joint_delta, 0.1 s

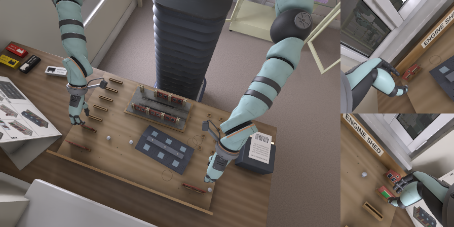R joints 53 33 -72 51 45 -36 65, 620 -236 99, 7 0 -100, 100 -1 7, 22, tips 13 22 105, 17 57 106, 3 57 105. L joints 61 29 -66 35 70 -40 37, 662 253 148, 0 0 -100, -100 0 0, 20, tips 13 -17 104, 13 -62 106, 6 -36 62. Torso joints 385. Base. Camera 770 132 758, -39 -9 -92, -33 94 4

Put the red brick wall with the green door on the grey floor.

R501498499495503502496501t500500500i500500500m500500500 L501496501492504502493501t500500500i500500500m500500499 B502500500
